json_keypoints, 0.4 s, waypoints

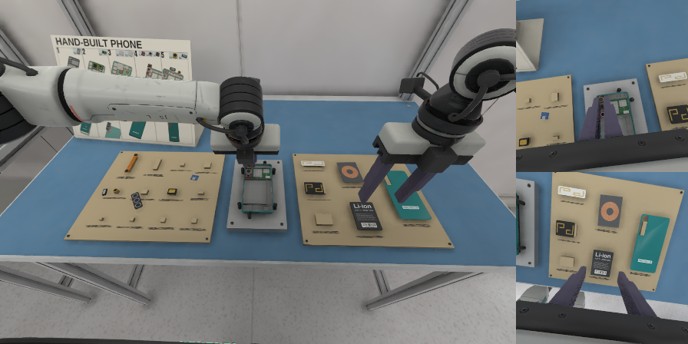R 400 -248 99, 0 0 -100, 1 -100 0, 66. L 519 39 62, 43 1 -90, 2 -100 0, 8. Base. Head 2 50. Camera 147 3 458, 65 2 -76, 3 -100 0
{"right": {"points": [399.8, -248.5, 219.2, 399.1, -204.8, 99.4, 400.2, -290.9, 99.0]}, "left": {"points": [467.5, 37.3, 170.6, 519.4, 24.8, 62.2, 518.8, 52.7, 62.3]}, "base": [0.0, 0.0, 0.000], "head": [0.035, 0.865]}

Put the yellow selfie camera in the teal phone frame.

{"right": {"points": [400.0, -248.8, 219.2, 399.1, -205.0, 99.4, 400.3, -291.1, 98.9]}, "left": {"points": [485.7, -8.0, 166.6, 538.3, -19.7, 58.7, 538.0, 5.6, 58.7]}}
